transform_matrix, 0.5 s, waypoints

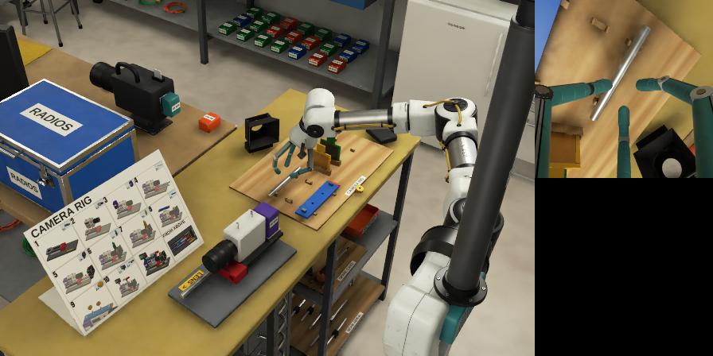R 661 -497 73, 34 0 -94, 94 -1 34, 35, tips 0 -24 199, 21 12 199, -21 12 199. Base. Camera -165 778 1300, 44 -63 -64, -81 -58 1
matrix: 0.008 0.939 0.344 0.661 1.000 -0.010 0.004 -0.497 0.007 0.344 -0.939 0.073; gripper: 0.035; thumb: 0.000 -0.024 0.199; index: 0.021 0.012 0.199; middle: -0.021 0.012 0.199
base: 0.000 0.000 0.000

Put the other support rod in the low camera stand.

matrix: 0.018 0.940 0.341 0.670 1.000 -0.016 -0.010 -0.497 -0.004 0.341 -0.940 0.028; index: 0.020 0.012 0.199
